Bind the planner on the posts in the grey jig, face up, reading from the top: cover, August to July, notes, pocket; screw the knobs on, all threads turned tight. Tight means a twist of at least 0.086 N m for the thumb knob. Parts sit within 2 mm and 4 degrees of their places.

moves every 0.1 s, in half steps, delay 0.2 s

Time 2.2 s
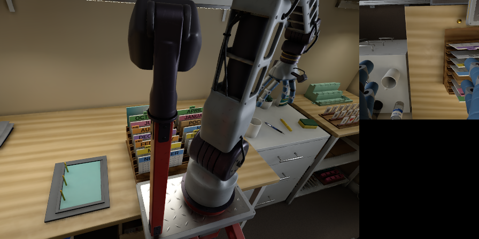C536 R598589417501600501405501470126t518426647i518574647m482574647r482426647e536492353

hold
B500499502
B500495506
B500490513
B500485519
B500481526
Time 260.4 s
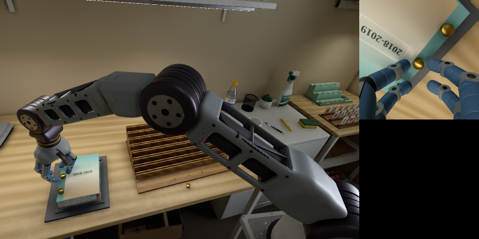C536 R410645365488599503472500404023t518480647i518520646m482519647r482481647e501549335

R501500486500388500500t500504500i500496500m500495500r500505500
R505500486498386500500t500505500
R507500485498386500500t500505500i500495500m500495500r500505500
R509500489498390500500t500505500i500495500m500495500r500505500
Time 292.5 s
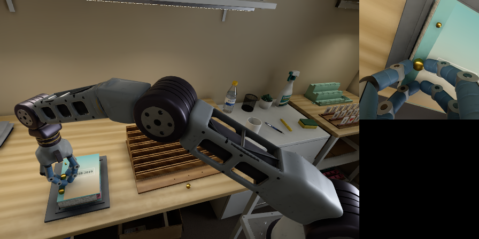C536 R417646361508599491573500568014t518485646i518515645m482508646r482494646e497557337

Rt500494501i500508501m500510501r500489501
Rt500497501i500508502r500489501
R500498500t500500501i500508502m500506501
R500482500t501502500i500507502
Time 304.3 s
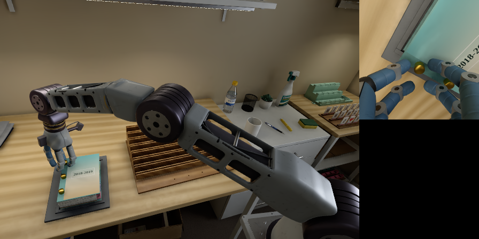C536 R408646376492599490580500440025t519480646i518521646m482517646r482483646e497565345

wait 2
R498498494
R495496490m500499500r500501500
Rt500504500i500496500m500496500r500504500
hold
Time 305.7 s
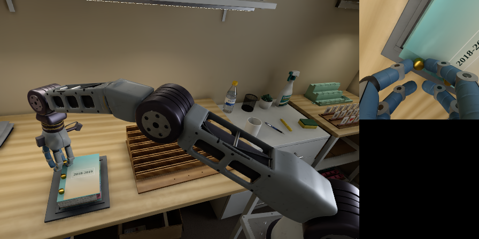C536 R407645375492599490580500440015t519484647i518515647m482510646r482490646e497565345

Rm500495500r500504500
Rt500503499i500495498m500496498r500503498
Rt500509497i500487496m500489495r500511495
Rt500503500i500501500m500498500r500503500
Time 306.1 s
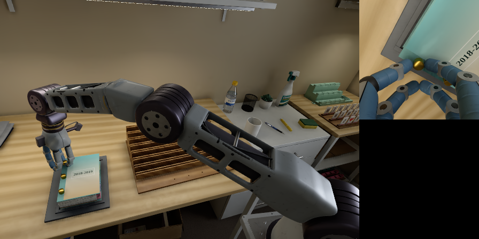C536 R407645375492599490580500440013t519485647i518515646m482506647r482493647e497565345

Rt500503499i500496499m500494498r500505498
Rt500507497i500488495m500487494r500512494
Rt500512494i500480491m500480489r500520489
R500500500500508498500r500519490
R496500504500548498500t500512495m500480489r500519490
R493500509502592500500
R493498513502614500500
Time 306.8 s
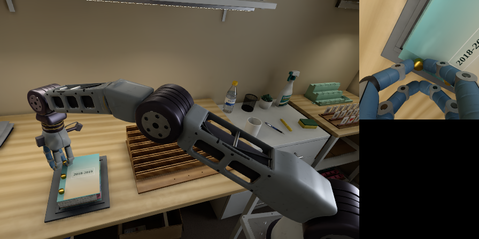C536 R407646376492599491570500428011t519486646i518513646m482505646r482494646e497565345

R495500514502618500500
R499500516502616500500
R501500516502614500500
R505500514500612500500
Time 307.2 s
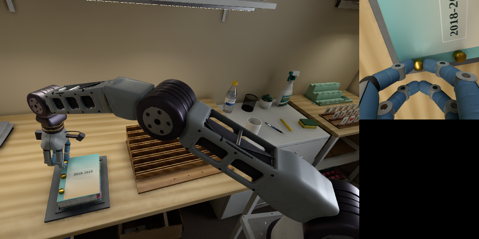C536 R405645379488599503481500402010t519487646i518513646m482505646r482494646e498561343

R509500513500612500500
R511500511502614500500
R513500509502618500500
R515500507502618500500
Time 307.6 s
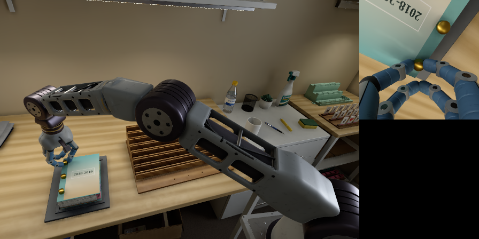C536 R407645382493599510419500441010t519487646i518513646m482505646r482494646e497561342

R516500503502618500500
R516500499502618500500
R516500495500618500500
R514500493500618500500
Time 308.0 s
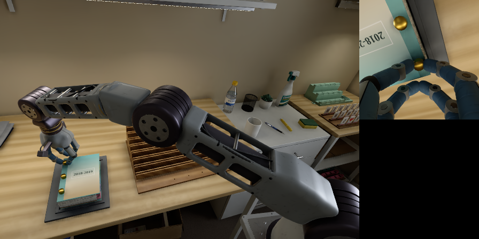C536 R411646382504599512407500536010t519487646i518513646m482505646r482494646e495566341

R511500491500618500500
R509500487502618500500
R507500485502618500500
R503500484500618500500
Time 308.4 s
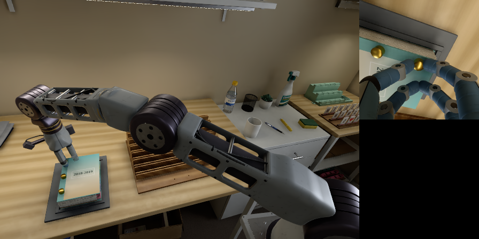C536 R413646380511599505459500591011t519487646i518513646m482505646r482494646e494572343

R501500484500618500500
R497500486500618500500
R493500486500618500500
R489500489500618500500
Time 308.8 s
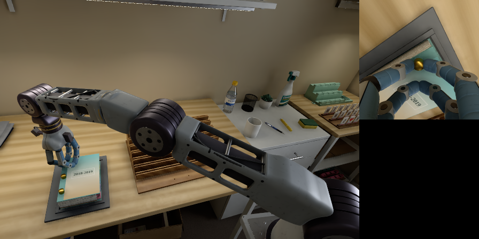C536 R413646377511599495545500589011t519487646i518513646m482505646r482494646e494574344

R487500491502618500500
R485500493502618498500
R486500495500614500500t500510496i500484493m500483491r500516492
R488500499500590500500t500504499i500493498m500493497r500507497
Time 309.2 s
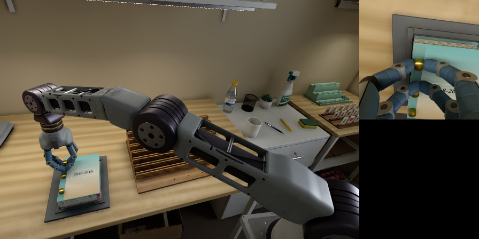C536 R410646374503599489598500522011t519487646i518513646m482505646r482494646e495572345

R492500499500558500500t500499500i500499500m500501500r500500501
R496502500500528500500i500501500r500499500
R498500500500510500500t500499500
Ri500501499m500500499r500499499
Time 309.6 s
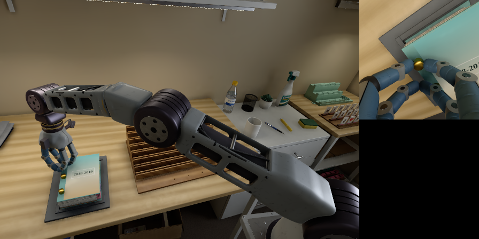C536 R408645374497599488597500474014t519485646i518514646m482507647r482493647e496568345

Rt500498500i500502500m500502500r500498500
Rt500493500i500506500m500507500r500493500
Ri500506500m500510500r500490500
Rt500496500i500504500m500510500r500491500
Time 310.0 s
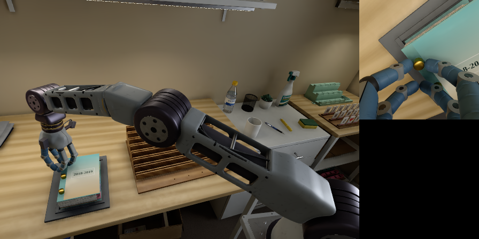C536 R408646374497599488596500473019t519482646i518517646m482509646r482490646e496568345

R502500500500496500500t500500501i500501500r500494500
R506498500500462500500t500502500i500499500
R510496499500418500500
R514498501500392500500i500499501m500501500
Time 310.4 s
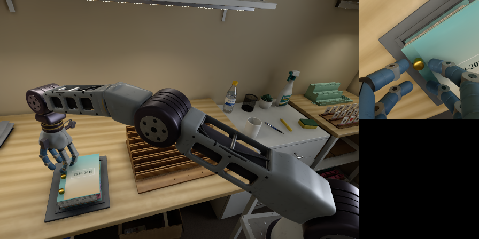C536 R409645374498599488599500485026t519479647i518520646m482519646r482482646e496569345

R514500505498386500500
R513500507498388500500
R513500509500388500500
R511500511500388500500
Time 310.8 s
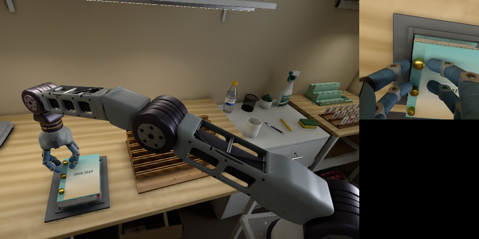C536 R412645375507599491578500562024t519480646i518520647m482519647r482481646e494574345

R507502514498388500500
R503500514498386500500
R499498514500386500500
R497500514500388500500
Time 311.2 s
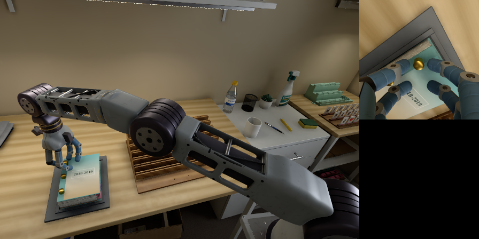C536 R414645378512599499505500600024t519480646i518520647m482520647r482481646e494574344

R495500514500388500500
R493498513500388500500
R489500509500388500500
R486502507498386500500
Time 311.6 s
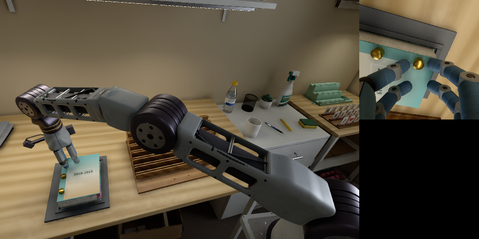C536 R413645382508599509429499570024t519480646i518520647m482520647r482481646e495569342

R486500503498386500500
R486500501500388500500
R486498499500388500500
R486500495500388500500
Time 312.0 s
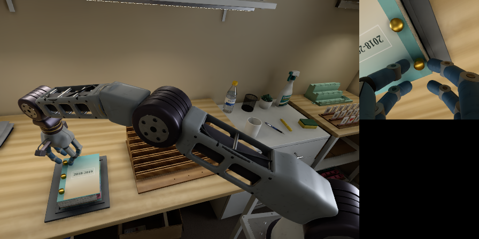C536 R409645383499599512400500492024t519480646i518520647m482520647r482481646e496563341

R487500493498386500500
R489498491498386500500
R491500489500388500500
R493500486500388500500
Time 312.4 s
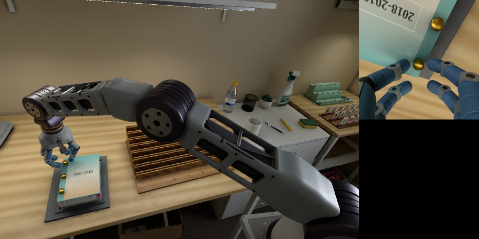C536 R406645381490599507440500420024t519480646i518520647m482520647r482481646e498561342

R497502486498388500500
R501500486498386500500
R503500486498386500500
R507500487498388500500
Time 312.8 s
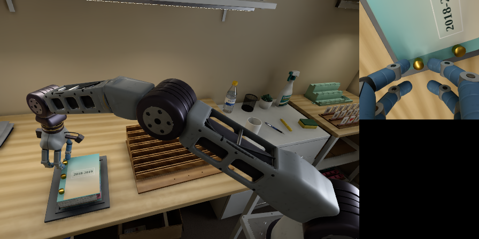C536 R405645378488599498520500402024t519480646i518520647m482520647r482481646e498561344

R509500489500390500500
R507504491500424500500
R502512496500470500500
hold
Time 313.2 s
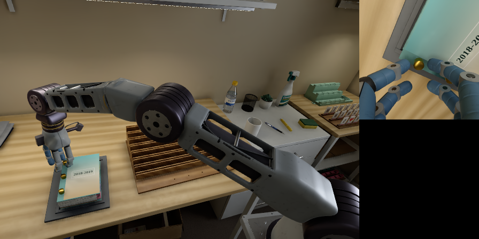C536 R407646375493599490582500443024t519480646i518520647m482520647r482481646e497565345

R500506500
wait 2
R500500500
R500496500t500501500i500498500m500498500r500501500
Rt500504500i500495500m500495500r500504500
Ri500495500
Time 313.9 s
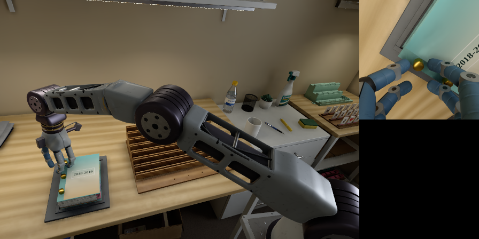C536 R407646375493599491582500443024t519480646i518519647m482520647r482481646e497565345

Rt500504500i500495500m500495500r500504500
Rt500504500i500495500m500495500r500504500
Rt500504500i500495500m500495500r500504500
Rt500499500i500500499m500495500r500504500
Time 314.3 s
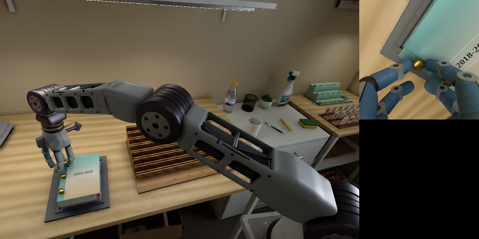C536 R407646375493599491582500443015t519484646i518514647m482514647r482485646e497565345

Ri500500499m500495500r500504500
Rm500495500r500504500
Rm500495500r500504500
Rr500505500
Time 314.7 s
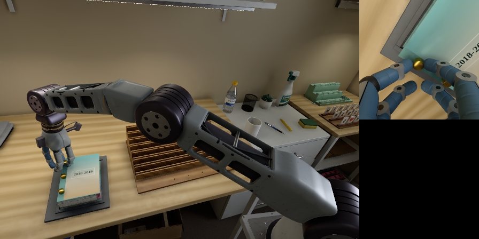C536 R407646375493599491582500443015t519484647i518515647m482508647r482490646e497565345

Rm500499500r500502500
Rt500506498i500492497m500492496r500507497
Rt500511496i500484494m500485492r500514493
R498500502500508500500t500514495i500480491m500480489r500519490
R494500506500548500500t500512495r500518490
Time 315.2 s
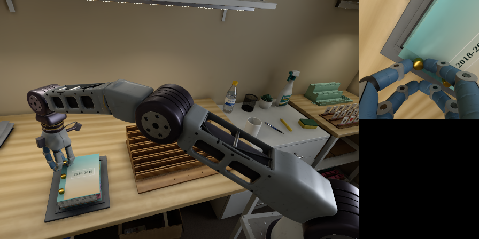C536 R407646375493599491582500443012t519485646i518513646m482505646r482493646e497565345

R493500511500592500500t500513495i500480491m500481490r500518490
R493498513500612500500t500512495
R495500514502614500500
R497500514502614500500
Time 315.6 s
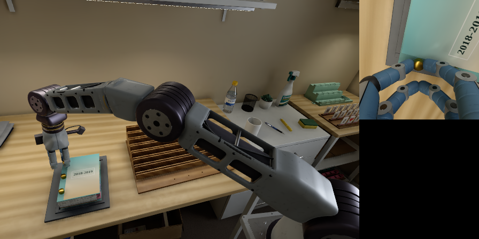C536 R406646377489599495538500408011t519486646i518513646m482504646r482494646e498562344

R501500516502614500500
R505500516500614500500
R507498514500612500500
R511498511502612500500
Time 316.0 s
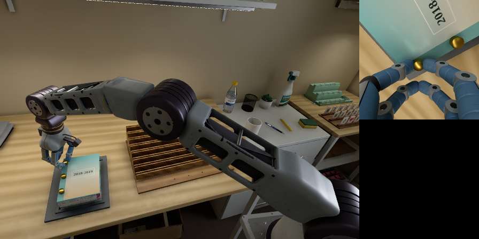C536 R406646380489599505455500411010t519486646i518513646m482504646r482494646e498561342

R513500509502614500500
R515500507502616500500
R516500505500616500500
R516498501500618500500
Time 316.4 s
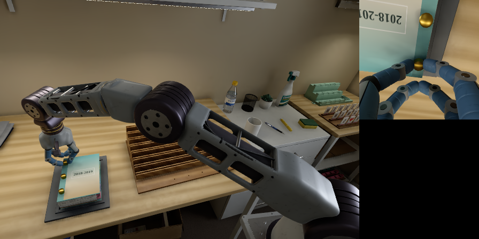C536 R408646382497599512403500475010t519487646i518513646m482504646r482494646e496563341

R516500497500618500500
R516500493502618498500
R513500491502620498500
R511500487500620500500
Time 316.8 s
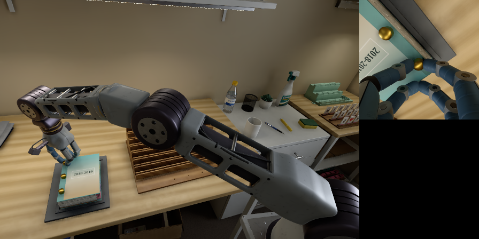C536 R412646382507599510420500559011t519487646i518513646m482504646r482494646e495568342

R509500485500618500500
R505500486500618500500
R501500484500618500500
R497500484500618500500
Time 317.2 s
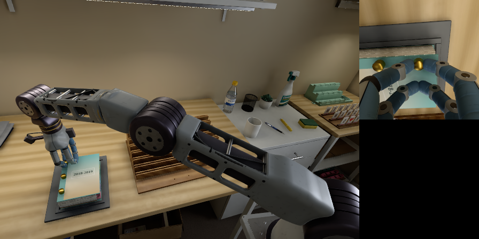C536 R414646378512599499507500600010t519487646i518513646m482504646r482494646e494574343

R493500484500620500500
R491500487500620500500
R489500489500618500500
R485500493502618500500
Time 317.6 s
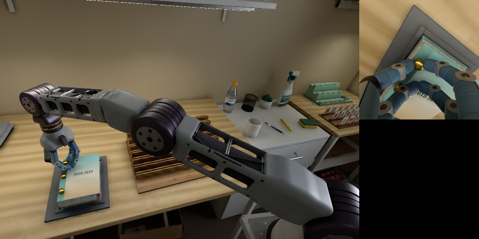C536 R412646375508599491576500566010t519487646i518513646m482504646r482494646e494574345

R484500495502618500500i500481491m500482490r500517491
R488498497500598500500t500506498i500491496m500491496r500508496
R492498499500564500500t500499500i500499500m500499500r500501500
R494500500500534500500i500501500m500501500r500499500
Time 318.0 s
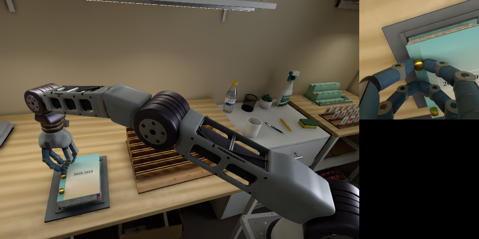C536 R409646374499599488599500489011t519486646i518513646m482504646r482494646e496568345

hold
R500500500t500499499i500500499m500501499r500500499
R500500500500500500500t500498500i500501500m500501500r500499500
R500500500t500494500i500505500m500505500r500495500
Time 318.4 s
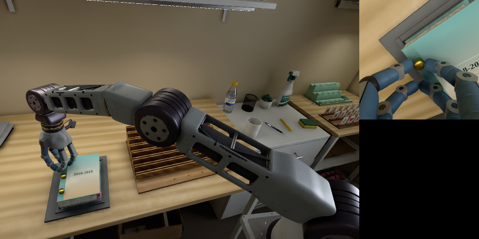C536 R408646374497599488596500474015t519484646i518515647m482507646r482492646e496568345

Ri500507499m500510500r500490500
Ri500505500m500512500
Rt500500501i500501500r500493500
R504498500500470500500
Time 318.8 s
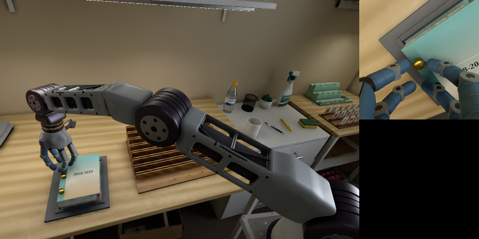C536 R408646374497599488596500474026t519479646i518521646m482515646r482484646e496568345

R510496499500426500500t500502500
R514496501498396500500
R514496503498388500500
R513500507500388500500
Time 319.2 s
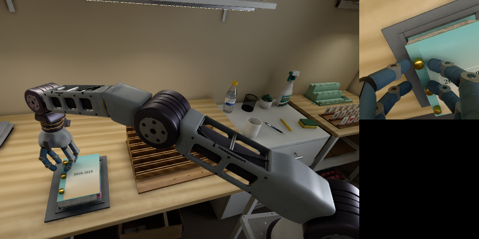C536 R410645374502599488598500520024t519480647i518520646m482519646r482481646e495571345

R511500509500388500500
R509500511498388500500
R509500513498386500500
R505500514500386500500
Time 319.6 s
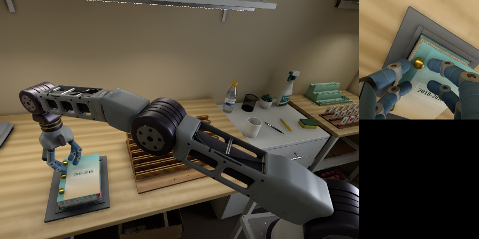C536 R413645376510599494550500587023t519481646i518520646m482520646r482481646e494575344

R501500514500388500500
R497500514500388500500
R495500514500388500500
R493500513500388500500
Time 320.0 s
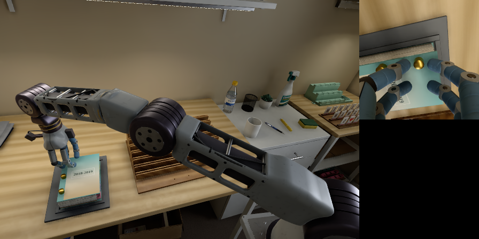C536 R414645380511599504468500595023t519481646i518520646m482520646r482481646e494572343

R491500511498386500500
R486500507498386500500
R484500505500388500500
R486500501500388500500
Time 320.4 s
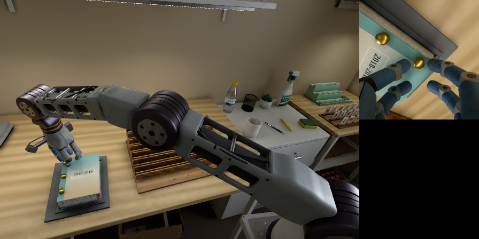C536 R411645383503599512404500528023t519481646i518520646m482520646r482481646e495567342

R486498499498388500500
R486498495498388500500
R487500493500386500500
R489500491500386500500
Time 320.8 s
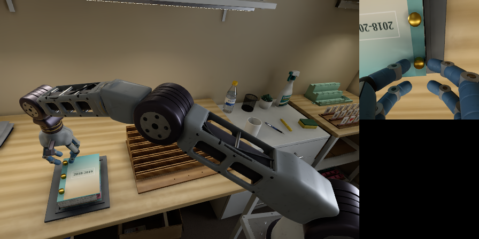C536 R407645382494599510415500447023t519481646i518520646m482520646r482481646e497562342

R491502489498388500500
R493500486498388500500
R497500486498386500500r500499500
R499500486498386500500t500503500i500497500m500497500r500503500
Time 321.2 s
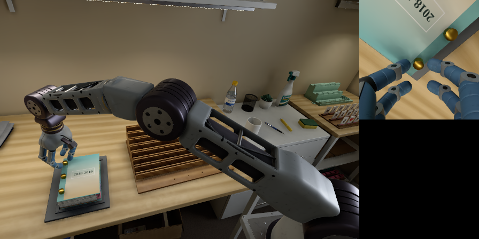C536 R405645379488599502484500401023t519481646i518520646m482520646r482481646e498560343

R503500486498388500500t500505500i500495500m500495500r500504500
R507500487498388502500
R509500489498388502500t500505500i500495500m500495500r500504500
R507502491500416500500t500499500i500495500m500495500r500504500
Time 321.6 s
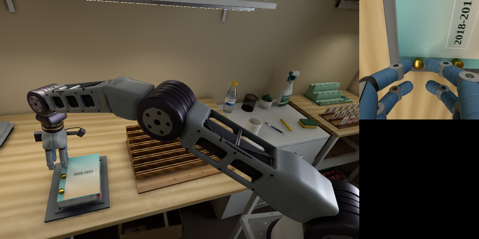C536 R406645376490599493555500417016t519485647i518516646m482516646r482484646e498563344

R502506494500462500500i500495500m500495500r500504500
Ri500501500m500495500r500504500
Ri500501500m500495500r500504501
R500500500500500500500m500495500r500504500
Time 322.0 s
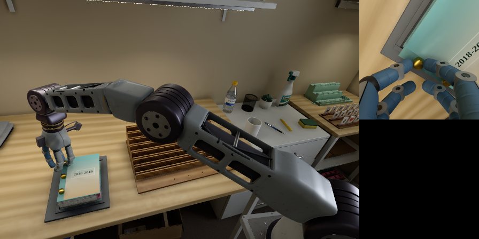C536 R407645375493599490582500443015t519484647i518514647m482510647r482488646e497565345

Rm500495500r500505500
Rr500505500
Rt500503499i500495498m500496498r500504498
R500502502t500509497i500487495m500489494r500511494
Rt500513495i500480491m500482490r500518490
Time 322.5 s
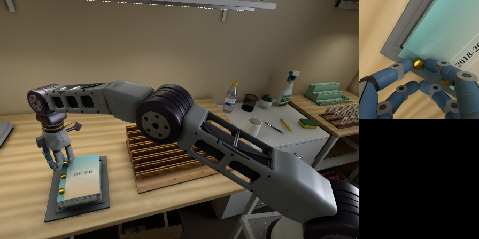C536 R407645375493599490582500443015t519484646i518514647m482506647r482492647e497565345

R500500500t500513495i500479491m500481490r500519491
R498500502500530500500r500518491
R493500509502578500500
R491500513502608500500i500481491
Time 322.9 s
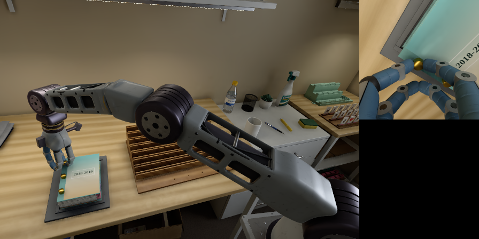C536 R407646375491599491571500430011t519486646i518512646m482504646r482494646e497564345

R493500515500614500500
R497500516500614500500
R501500516502614500500
R503500516502612500500
